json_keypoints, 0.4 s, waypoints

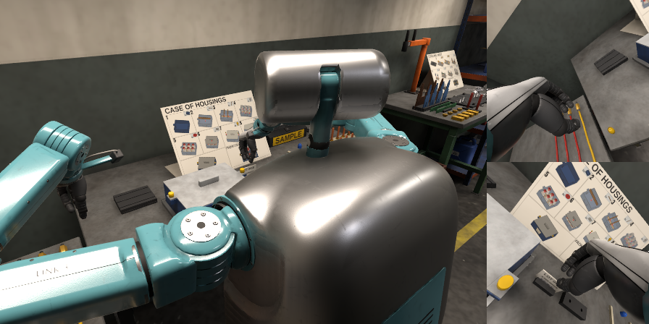R 583 -202 956, 0 0 -100, 100 -1 0, 16, tips 15 32 124, 21 62 125, 4 62 125. L 441 369 1052, 0 -1 -100, -98 -20 1, 26, tips 15 -26 124, 21 -67 125, 4 -67 125. Base. Camera -226 375 1463, 73 -50 -47, -57 -82 0
{"right": {"points": [582.7, -202.1, 1075.6, 564.7, -201.9, 955.7, 600.3, -202.2, 955.6], "thumb": [15.2, 31.5, 124.1], "index": [21.0, 61.9, 125.1], "middle": [4.0, 62.3, 125.5]}, "left": {"points": [441.8, 370.2, 1171.9, 418.8, 364.8, 1052.0, 463.8, 374.0, 1051.8], "thumb": [14.7, -26.0, 124.0], "index": [20.8, -66.9, 125.1], "middle": [3.6, -67.0, 124.8]}, "base": [0.0, 0.0, 0.000]}

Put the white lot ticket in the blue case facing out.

{"right": {"points": [582.8, -202.1, 1041.6, 569.2, -201.9, 921.7, 595.9, -202.1, 921.6], "thumb": [15.2, 36.5, 124.1], "index": [21.0, 58.0, 125.1], "middle": [4.1, 55.5, 125.6]}, "left": {"points": [441.9, 370.1, 1171.8, 418.9, 364.7, 1052.0, 463.8, 374.0, 1051.7], "thumb": [14.7, -26.1, 124.0], "index": [20.7, -66.6, 125.1]}, "base": [0.1, 0.0, 0.000]}
